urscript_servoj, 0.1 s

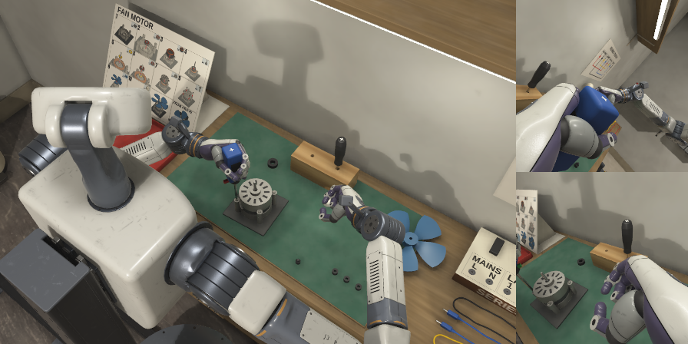R joints 13 62 -25 112 99 -47 12, 454 -196 983, -24 66 -71, 94 35 1, 4, tips 17 33 106, 18 61 108, 6 43 74, -10 40 66, -22 39 59. L joints 7 30 -26 113 115 -49 1, 380 1 1049, -49 -87 -8, -85 49 -21, 0, tips 19 -32 125, 18 -49 117, 4 -35 111, -10 -40 113, -27 -53 108. Torso joints 766. Base. Camera -198 -523 2085, 47 38 -80, 60 -80 -2
servoj([0.2333, 1.0896, -0.4390, 1.9624, 1.7227, -0.8162, 0.2058]) # right
rq_move(244) # right
set_thumb([0.017, 0.033, 0.106]) # right
set_index([0.018, 0.061, 0.108]) # right
set_middle([0.006, 0.043, 0.074]) # right
set_ring([-0.010, 0.040, 0.066]) # right
set_little([-0.022, 0.039, 0.059]) # right
servoj([0.1181, 0.5281, -0.4562, 1.9636, 2.0056, -0.8609, 0.0227]) # left
rq_move(255) # left
set_thumb([0.019, -0.032, 0.125]) # left
set_index([0.018, -0.049, 0.117]) # left
set_middle([0.004, -0.035, 0.111]) # left
set_ring([-0.010, -0.040, 0.113]) # left
set_little([-0.027, -0.053, 0.108]) # left
set_torso([0.766])
set_base([0.000, 0.000, 0.0000])

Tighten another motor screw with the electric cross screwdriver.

servoj([0.2384, 1.0863, -0.4415, 1.9591, 1.7208, -0.8196, 0.2077]) # right
rq_move(243) # right
set_index([0.018, 0.061, 0.107]) # right
set_ring([-0.010, 0.040, 0.065]) # right
set_little([-0.021, 0.039, 0.059]) # right
servoj([0.1131, 0.5224, -0.4564, 1.9442, 2.0141, -0.8719, 0.0129]) # left
set_thumb([0.017, -0.054, 0.119]) # left
set_index([0.020, -0.039, 0.113]) # left
set_middle([0.003, -0.027, 0.103]) # left
set_ring([-0.010, -0.034, 0.109]) # left
set_little([-0.023, -0.046, 0.105]) # left
